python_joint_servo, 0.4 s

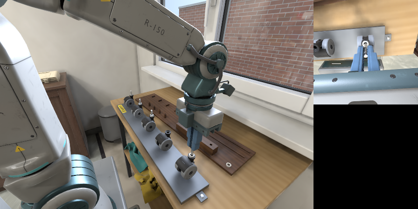R joints -6 -8 -11 125 -2 62 -8, 373 -37 125, 0 0 -100, 6 -100 0, 7. Torso joints 287. Camera 161 -264 407, 37 80 -47, 90 -43 -3
arm.servo_j([-0.098, -0.132, -0.195, 2.186, -0.035, 1.088, -0.141])
arm.gripper.move(0.007)
torso.move(0.287)

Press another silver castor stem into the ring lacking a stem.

arm.servo_j([-0.096, -0.099, -0.198, 2.241, -0.029, 1.000, -0.147])
arm.gripper.move(0.000)
